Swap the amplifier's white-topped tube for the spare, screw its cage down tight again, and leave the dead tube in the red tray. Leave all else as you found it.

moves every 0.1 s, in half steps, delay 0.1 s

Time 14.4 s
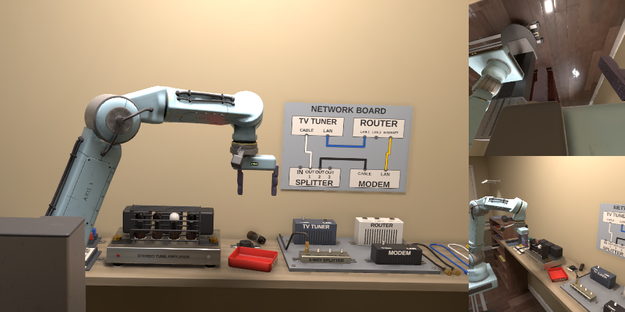C508 R508569549500600500600500502072e437521510

hold
R500496500
R500486500e500486500
R500472500e500468500
R500460500e500458500
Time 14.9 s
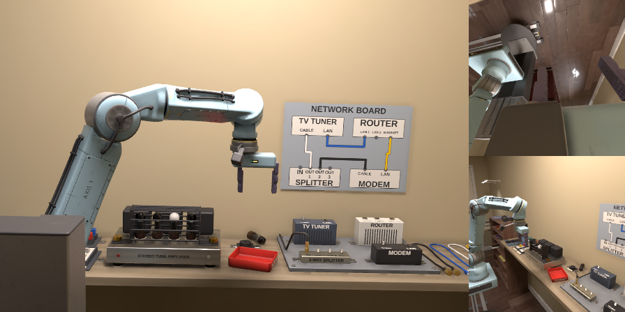C508 R508566549500600500600500502072e437520510

R500450500e500458500
R500450500e500458500
R500454500e500458500
R500458500e500458500
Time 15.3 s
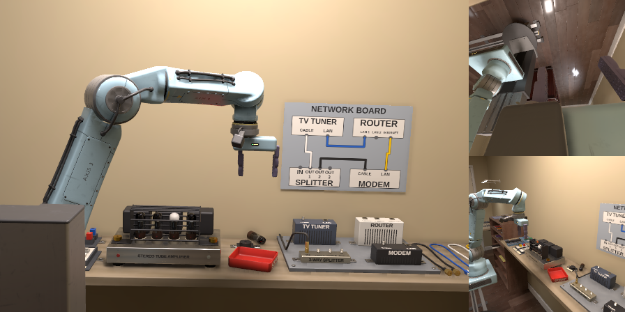C508 R508556549500600500600500502072e437511510

R500458500e500460500
R500460500e500460500
R500460500e500460500
R500460500e500460500
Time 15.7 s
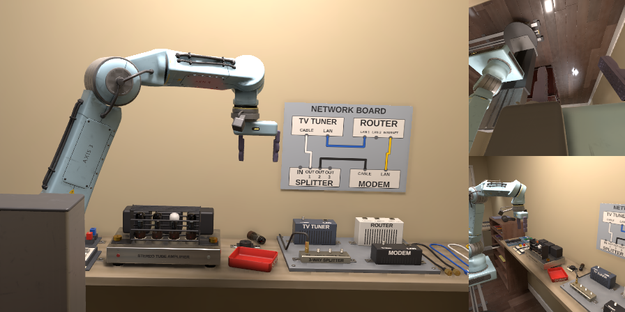C508 R508546549500600500600500502072e437501510

R500462500e500460500
R500464500e500460500
R500470500e500460500
R500482500e500470500
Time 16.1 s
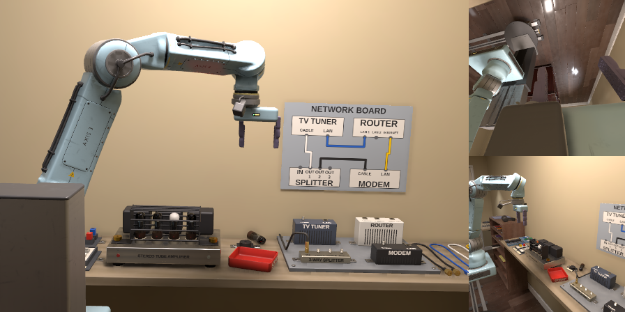C508 R508538549500600500600500502072e437493510

hold
hold
hold
hold
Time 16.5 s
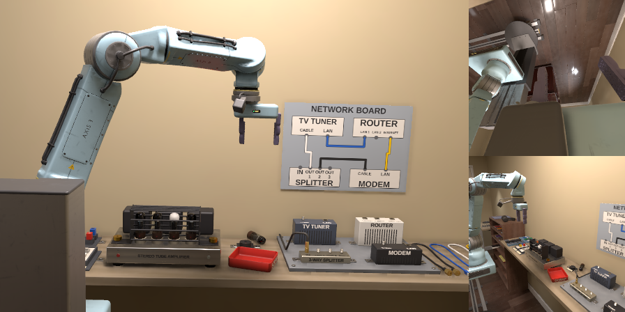C508 R508537549500600500600500502072e437489510

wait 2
R499500503 B500500498
R495500504500498500500 B500499497
R493500508 B500499495
R489500509500498500500 B500498493
R486500513500496500500 B500498492
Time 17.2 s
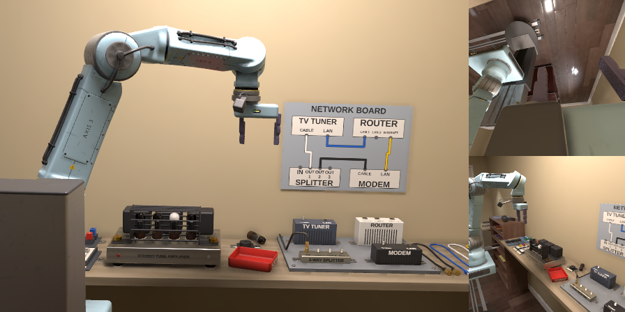C508 R508537549500600500600500502072e437489510

R487498515500496500500 B500498490
R483498516500496500500 B500498489
R480500518500494500500 B500497487
R480500518500494500500 B500497486
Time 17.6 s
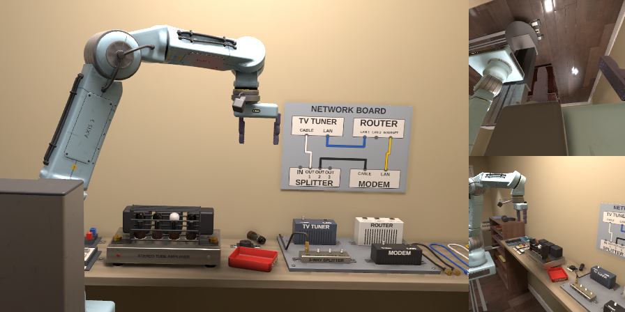C508 R508537549500600500600500502072e437488509

R479500521500494500500 B500497484
R475500522500494500500 B500496483
R474500525500492500500 B501496482
R472500526500492500500 B501496481
